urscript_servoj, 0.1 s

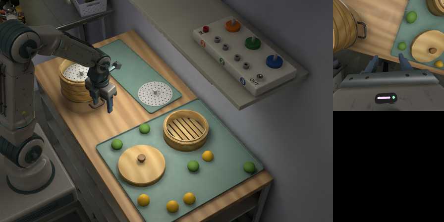R joints -20 7 -4 131 2 42 -8, 393 98 180, 0 1 -100, 38 -92 -1, 58. Torso joints 537. Base. Camera -55 -1014 1442, 37 56 -74, 85 -53 2
servoj([-0.3505, 0.1253, -0.0765, 2.2861, 0.0342, 0.7264, -0.1427])
rq_move(120)
set_torso([0.537])
set_base([0.000, 0.000, 0.0000])

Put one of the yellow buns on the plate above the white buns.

servoj([-0.2461, 0.1284, -0.1316, 2.3487, 0.0425, 0.6638, -0.3082])
